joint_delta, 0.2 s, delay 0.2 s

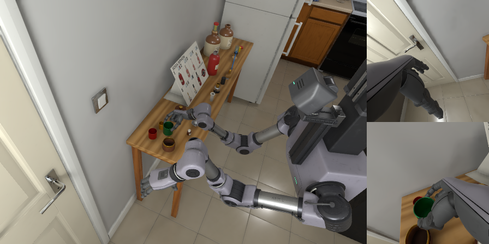R joints 23 9 104 1 -75 72, 640 -324 901, 56 45 -70, 58 -81 -6, 36, tips 15 11 125, 23 78 126, 5 45 62, -12 42 56, -28 40 51. L joints 58 -19 89 -19 -110 0, 628 148 1062, 0 0 -100, -100 0 0, 96, tips 15 12 123, 26 -105 124, 5 -106 125, -16 -106 122, -40 -102 103. Torso joints 416. Base. Camera 582 596 1892, -1 -70 -72, -99 -7 9

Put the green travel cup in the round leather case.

R486447538525480419485t502515499i499487498m500500500r500499500l500500500 L500500500500500500500 B500500500
